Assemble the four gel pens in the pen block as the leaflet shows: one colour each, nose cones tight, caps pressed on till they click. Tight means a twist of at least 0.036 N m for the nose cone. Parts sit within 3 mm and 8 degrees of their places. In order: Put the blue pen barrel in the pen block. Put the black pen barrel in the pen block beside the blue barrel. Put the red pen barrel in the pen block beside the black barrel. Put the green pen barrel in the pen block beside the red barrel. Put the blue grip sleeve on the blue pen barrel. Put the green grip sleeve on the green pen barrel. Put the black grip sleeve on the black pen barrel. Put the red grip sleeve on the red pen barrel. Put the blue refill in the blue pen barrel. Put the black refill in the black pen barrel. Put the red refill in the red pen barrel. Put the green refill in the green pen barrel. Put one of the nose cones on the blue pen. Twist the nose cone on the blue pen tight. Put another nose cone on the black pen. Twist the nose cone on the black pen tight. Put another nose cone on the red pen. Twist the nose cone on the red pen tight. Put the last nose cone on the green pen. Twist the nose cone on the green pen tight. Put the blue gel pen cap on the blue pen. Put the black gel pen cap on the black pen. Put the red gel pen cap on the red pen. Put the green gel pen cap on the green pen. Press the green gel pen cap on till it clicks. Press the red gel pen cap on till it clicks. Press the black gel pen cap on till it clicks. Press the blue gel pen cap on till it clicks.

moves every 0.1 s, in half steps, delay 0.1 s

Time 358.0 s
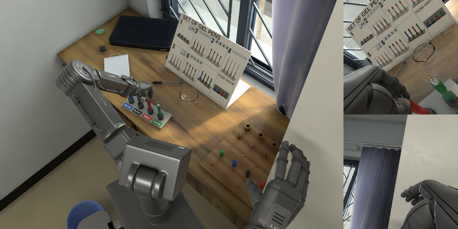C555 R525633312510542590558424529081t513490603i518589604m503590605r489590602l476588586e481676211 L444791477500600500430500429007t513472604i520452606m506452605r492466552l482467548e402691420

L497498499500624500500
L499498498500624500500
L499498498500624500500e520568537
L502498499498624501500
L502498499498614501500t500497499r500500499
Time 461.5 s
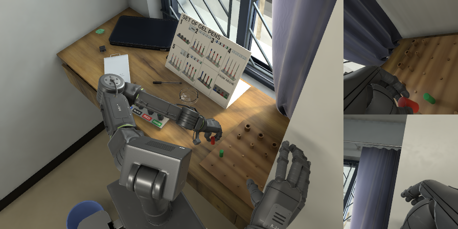C555 R525633312510542590558424529081t513490603i518589604m503590605r489590602l476588586e481676211 L511787420500600500405500469012t513475605i520450605m506450606r492467553l482467548e419723435

L394468588500476500500e412402439
L392468590500474500500i499502500m500501500r500499500e425408434
L392468590500474500500e437416433
L392468590501474502500e453420436
L394468590501474502500
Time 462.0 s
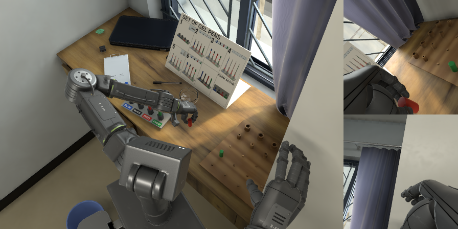C555 R525633312510542590558424529081t513490603i518589604m503590605r489590602l476588586e481676211 L486780441500600500413500450012t513475605i520450606m506450606r492466553l482467548e399698420

L396468589501474502500
L396468589500474500500
L394468590500476500500e510424464
L395468592501476502500e504448469
L396470593503476501500
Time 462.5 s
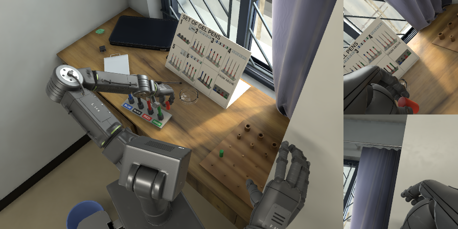C555 R525633312510542590558424529081t513490603i518589604m503590605r489590602l476588586e481676211 L464773460500600499424499436012t513475605i520450606m506450606r492466553l482467548e398683411

L400478588503480501500
L414500574500486500500
L433522554500492500500
L459536534
L482538515
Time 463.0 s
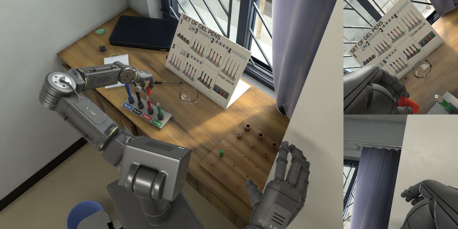C555 R525633312510542590558424529081t513490603i518589604m503590605r489590602l476588586e481676211 L445772476500600500432500427012t513475605i520450606m506450606r492466553l482467548e391692408

L495526504
Lt501496499i500501499m499503499
hold
hold
hold
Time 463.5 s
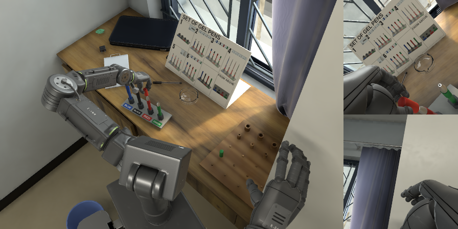C555 R525633312510542590558424529081t513490603i518589604m503590605r489590602l476588586e481676211 L444777477500600500432500427012t513475605i520450605m505450606r492466553l482467548e391693410

hold
hold
L504500499
L506500498
L508500497
hold
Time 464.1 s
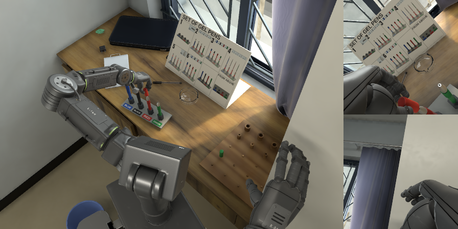C555 R525633312510542590558424529081t513490603i518589604m503590605r489590602l476588586e481676211 L444777477500600500432500427012t513474605i520450605m505450606r492466553l482467548e392693410

L503498497
hold
hold
L501512497502498506500
L501526497505498509500
L501536497t499496499m500502499
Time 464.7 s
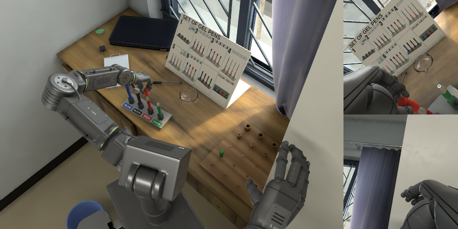C555 R525633312510542590558424529081t513490603i518589604m503590605r489590602l476588586e481676211 L444778477499600500432499426012t513474605i520450605m505450606r492466553l482467548e394691411

L504536499
L501530497501502502500
L501526497
hold
hold
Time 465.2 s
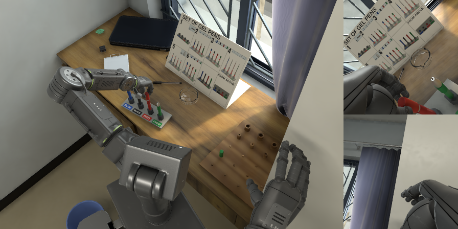C555 R525633312510542590558424529081t513490603i518589604m503590605r489590602l476588586e481676211 L444784477496600502432499427012t513474605i520450605m505450606r492466553l482467548e397691415

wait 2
Lt500498500i500501500m500501500
Lt500499500i500500501m500501500
Lt500501500i500499500m500499500
Lt500502500i500498500m500498500
Lt500503500i500497500m500497500
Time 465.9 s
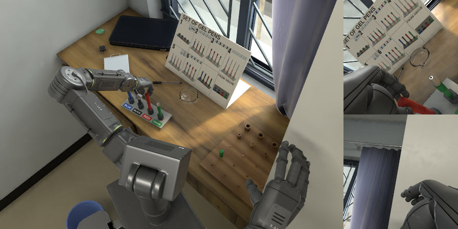C555 R525633312510542590558424529081t513490603i518589604m503590605r489590602l476588586e481676211 L444785477496600502432499427014t513476605i520449606m505449606r492466553l482467548e397691415

Lt500503500i500496500m500497500
Lt500505499i500493499m500492499r500500501l500500501
Lt500503499m500494499
Li500496500r500500502l500500501
Ll500500501
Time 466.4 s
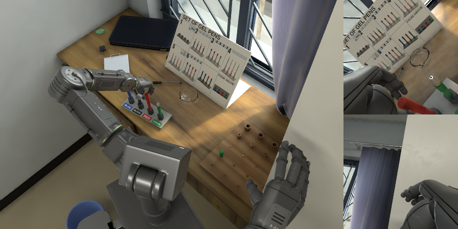C555 R525633312510542590558424529081t513490603i518589604m503590605r489590602l476588586e481676211 L444785477496600502432499427026t512480604i520442605m505441605r492466554l482467549e397691415

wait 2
L500482500
L503464497
L513448489
L528444477500502500500
L553460457500506500500
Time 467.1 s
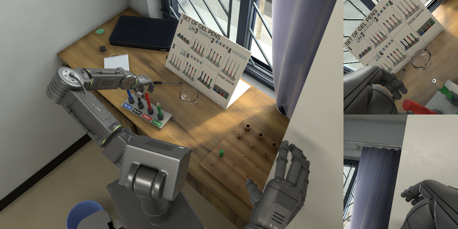C555 R525633312510542590558424529081t513490603i518589604m503590605r489590602l476588586e481676211 L445780476496600502432499427027t512481604i520441605m505441605r492466555l482467550e396688412

L578482440499512498500e532460505
L598506424497516499500e514500514
L608522416497518499500
L610526415499518498500
L608528416501520496500
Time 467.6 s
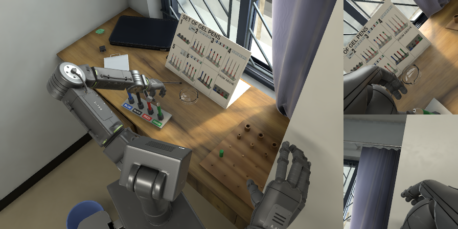C555 R526633312510542590558424529081t513490603i518589604m503590605r489590602l476588586e481676211 L462778463496600501425498433027t512481604i520441605m505441605r492466555l482467550e398689415

L608528416501520496500
L608528416499520496500
L610528415499520498500
L610528415497520499500
L610528415497520499500
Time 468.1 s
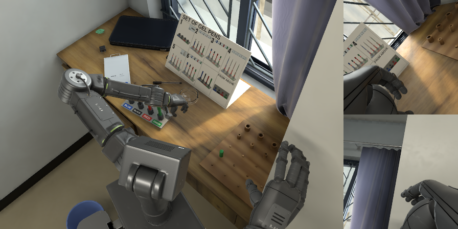C555 R525633312510542590558424529081t513490603i518589604m503590605r489590602l476588586e481676211 L482784447498600502418499443027t512481604i520441605m505441605r492466555l482467550e400702422

L608528416497520499500
L608528416499520498500
L606530417499520498500
L606534417499520496500
L601542421499518496500
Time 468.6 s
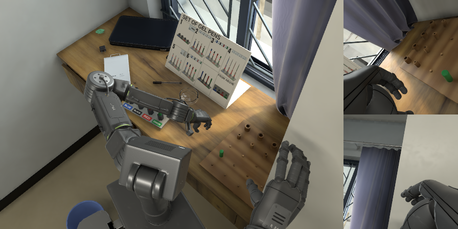C555 R525633312510542590558424529081t513490603i518589604m503590605r489590602l476588586e481676211 L507791428499600501410499457027t512481604i520441605m505441605r492466555l482467550e419723435

L583552431499514498500
L562558448499510498500
L537556467
L517546483
L504528494
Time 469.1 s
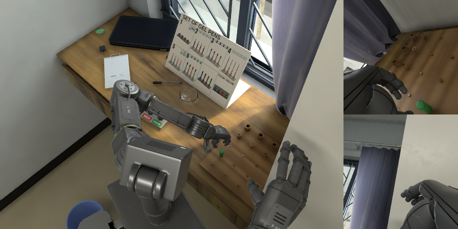C555 R526633312510542590558424529081t513490603i518589604m503590605r489590602l476588586e481676211 L522802417500600500406500465027t512481604i520441605m505441605r492466555l482467550e433738437

L499514498500500500500
hold
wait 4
L497498499
L496498499
hold
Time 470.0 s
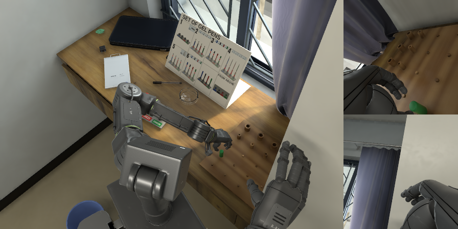C555 R526633312510542590558424529081t513490603i518589604m503590605r489590602l476588586e481676211 L522804416500600500406500465027t512481604i520441605m505441605r492466555l482467550e434739437

hold
hold
L501508497
L501520496e511504500
L502532493e511510500
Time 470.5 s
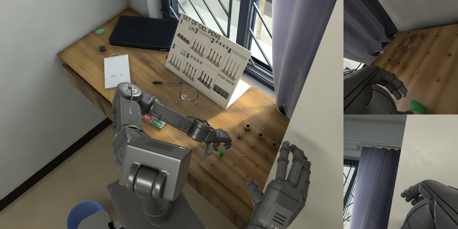C555 R526633312510542590558424529081t513490603i518589604m503590605r489590602l476588586e481676211 L522806416500600500406500465027t512481604i520441605m505441605r492466555l482467550e434739437

L501536496
L499534498
L499526498
L499516498
hold
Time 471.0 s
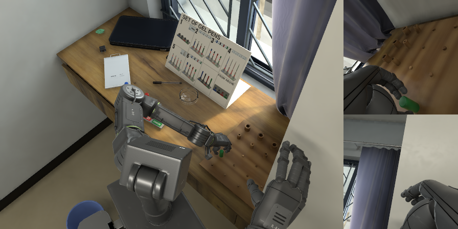C555 R526633312510542590558424529081t513490603i518589604m503590605r489590602l476588586e481676211 L522812416500600500406500465027t512481604i520441605m505441605r492466555l482467550e435741436

hold
Lt500498500i500503500m500503500
Lt500496500i500505500m500505500
Lt500496500i500505500m500505500
Lt500496500i500506500m500505500
Lt500497501i500506500m500505500
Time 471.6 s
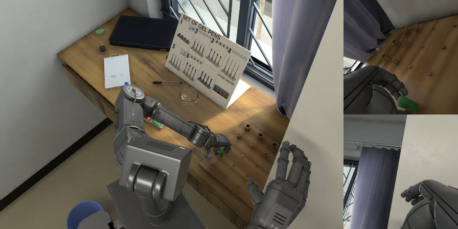C555 R526633312510542590558424529081t513490603i518589604m503590605r489590602l476588586e481676211 L522812416500600500406500465018t513477604i520446605m505446605r492466555l482467550e435742436

Lt500497501i500506500m500505500
Lt500496500i500506500m500506500
Lt500499500i499502500m500504500
Lt500496499i499502499m500501499
Li499501499r500500499l501500499
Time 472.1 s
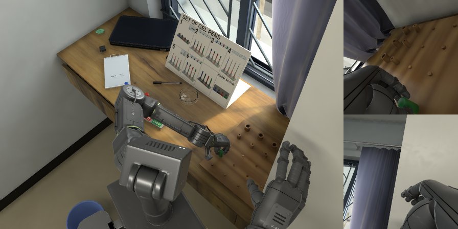C555 R526633312510542590558424529081t513490603i518589604m503590605r489590602l476588586e481676211 L522812416500600500406500465012t512476605i520451606m505451606r492466555l482467550e435742436

hold
Lr500500498
hold
hold
L499482498
L496464501
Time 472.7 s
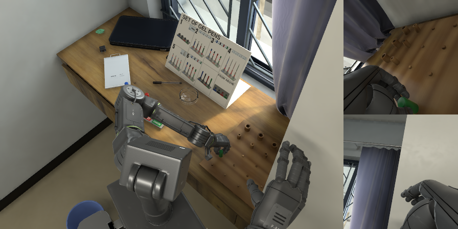C555 R526633312510542590558424529081t513490603i518589604m503590605r489590602l476588586e481676211 L522812416500600500406500465012t512475605i520451606m505450606r492466553l482467549e435742436

L485442512500498500500
L470428524500496500500
L445422541500492500500
L425426557500488500500
L408434570500486500500
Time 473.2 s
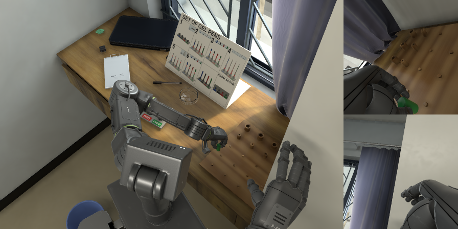C555 R526633312510542590558424529081t513490603i518589604m503590605r489590602l476588586e481676211 L518801419500600500407500463012t512475605i520451606m505450606r492466553l482467549e429734437

L402440576500484500500
L398446578500484500500
L399448579500484500500
L399448579500484500500
L399446579501484502500
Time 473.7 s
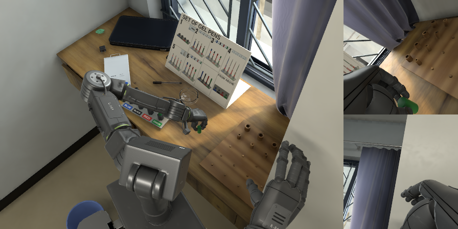C555 R525633312510542590558424529081t513490603i518589604m503590605r489590602l476588586e481676211 L496788437500600500412500452012t512475605i520451606m505450606r492466553l482467549e406709428

L399446579501484502500e445416437
L401448579501484502500e457420439
L401448579500484500500e472414442
L400450577500484500500
L403454578500484500500e506416457
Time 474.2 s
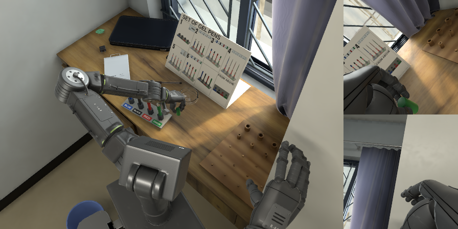C555 R525633312510542590558424529081t513490603i518589604m503590605r489590602l476588586e481676211 L477778452500600500417500444012t512475605i520451606m505450606r492466553l482467549e398694418

L407462577503484501500e495452463
L421484565503488501500e483494476
L438506550500492500500e475524490
L462526529e486526503
L480532516e500518513
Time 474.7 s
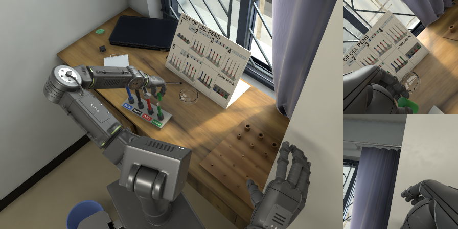C555 R525633312510542590558424529081t513490603i518589604m503590605r489590602l476588586e481676211 L458773467500600500424500435012t512475605i520451606m505450606r492466553l482467549e395687411

L495524504e506508511
Le505502507
L501504497
L501500497
hold
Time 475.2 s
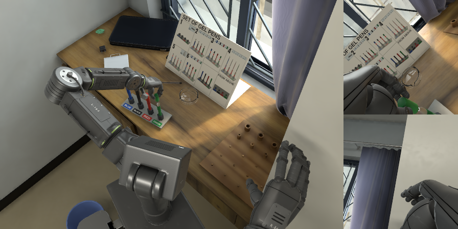C555 R525633312510542590558424529081t513490603i518589604m503590605r489590602l476588586e481676211 L456777468500600500424500435012t512475605i520451606m505450606r492466553l482467549e396688412

hold
L503514497
L503528497498500501500
L503536497
L504534499
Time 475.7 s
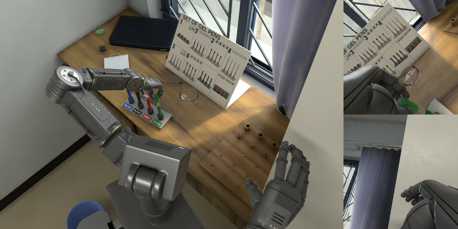C555 R525633312510542590558424529081t513490603i518589604m503590605r489590602l476588586e481676211 L456780468500600499424499435012t512475605i520451606m505450606r492466553l482467549e397689414

L501530497
L501526497
hold
hold
hold
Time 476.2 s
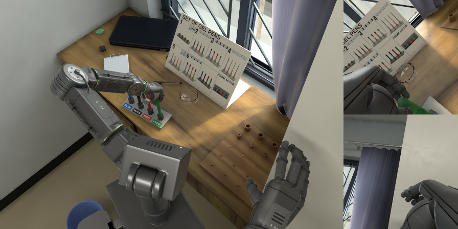C555 R525633312510542590558424529081t513490603i518589604m503590605r489590602l476588586e481676211 L457785468500600499424499435012t512475605i520451606m505450606r492466553l482467549e400690417

L499500498
hold
L500500500
hold
Lt502496499
Lt501497499
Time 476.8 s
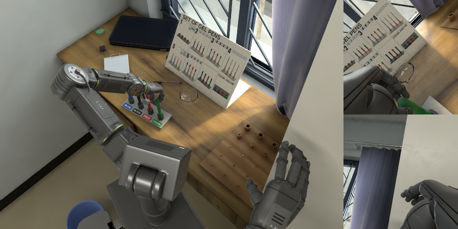C555 R525633312510542590558424529081t513490603i518589604m503590605r489590602l476588586e481676211 L456785468500600499424499435012t512475605i520451606m505450606r492466553l482467549e400690417

Lt500499500i500501500m500501500
Lt499501500i500499500m500499500
Lt499501500
Lt500502500i500498500m500498500
Lt500503500i500497500m500497500
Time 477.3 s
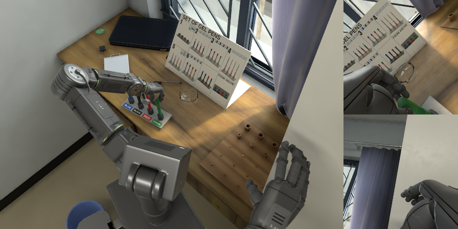C555 R525633312510542590558424529081t513490603i518589604m503590605r489590602l476588586e481676211 L456785468500600499424499435015t512477605i520449606m505449606r492466553l482467549e400690417

Lt500505500i500494500m500494500
Li500492500m500493500r500500501l500500501
Lt501502500
Lr500500502
Ll500500501
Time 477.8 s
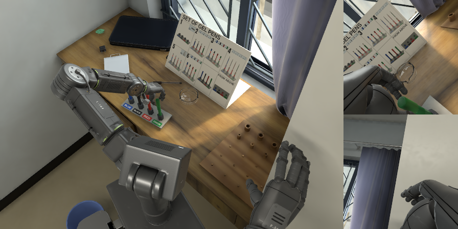C555 R525633312510542590558424529081t513490603i518589604m503590605r489590602l476588586e481676211 L456785468500600499424499435027t512481605i520441606m505441606r492466554l482467549e400690417

hold
hold
Lt500499500i500501500
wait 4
L503498497
hold
hold
hold
L502500499
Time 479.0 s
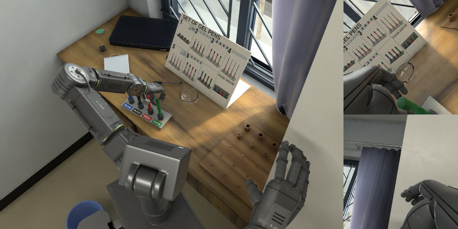C555 R525633312510542590558424529081t513490603i518589604m503590605r489590602l476588586e481676211 L457785468500600499424499435026t513480605i520441606m505441606r492466555l482467550e400690417

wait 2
L502488499
L502476499
L501462497
L501454496
L501456496
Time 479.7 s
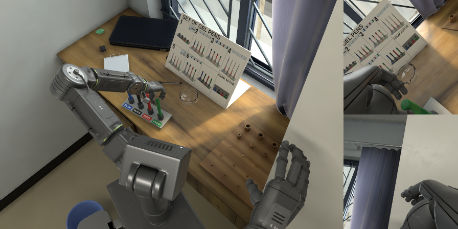C555 R525633312510542590558424529081t513490603i518589604m503590605r489590602l476588586e481676211 L457783468500600499424499435026t513480605i520442606m505441606r492466555l482467550e399690416

L501466497
L502480499
hold
hold
hold
